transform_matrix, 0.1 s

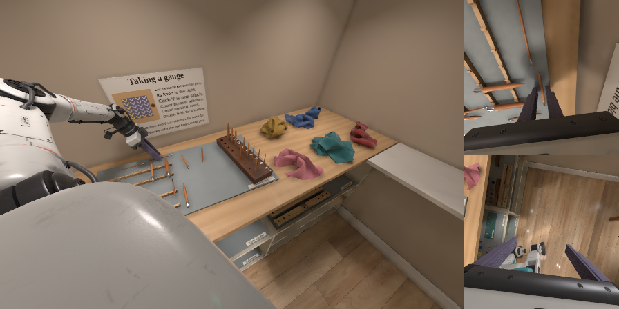R 274 -280 331, 15 3 -99, -29 -95 -8, 128. L 307 721 29, 31 -14 -94, 40 92 0, 21. Base. Head 42 41. Camera 132 57 544, 56 51 -66, 67 -74 0
right matrix: 0.945 -0.293 0.146 0.274 -0.301 -0.953 0.035 -0.280 0.129 -0.077 -0.989 0.331; gripper: 0.128
left matrix: -0.862 0.401 0.311 0.307 0.376 0.916 -0.140 0.721 -0.341 -0.004 -0.940 0.029; gripper: 0.021
base: 0.000 0.000 0.000
head: 0.740 0.719

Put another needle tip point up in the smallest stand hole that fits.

right matrix: 0.945 -0.293 0.146 0.275 -0.301 -0.953 0.035 -0.280 0.129 -0.077 -0.989 0.331
left matrix: -0.861 0.400 0.313 0.309 0.376 0.916 -0.137 0.721 -0.341 -0.001 -0.940 0.024
head: 0.738 0.720
